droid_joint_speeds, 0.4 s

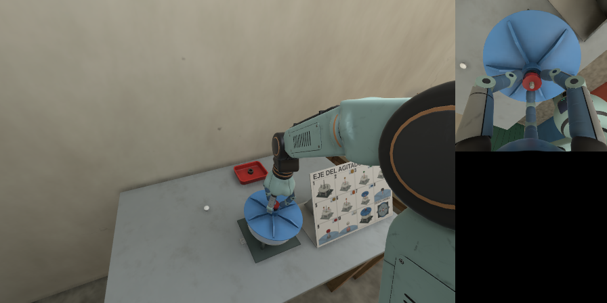R joints 1 11 112 0 49 158, 420 -8 196, 0 0 -100, -94 -35 0, 36, tips 0 -25 146, 23 13 146, -23 12 146. Torso joints 278. Base. Camera 58 200 721, 79 -9 -61, -12 -99 0

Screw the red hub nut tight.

[-0.02, -0.01, 0.01, -0.02, -0.01, -2.21, 0.74, 0.000, -0.004, 0.000, 0.000, 0.000, 0.000, 0.000, 0.000, 0.000, 0.000, 0.000, 0.000, 0.000]
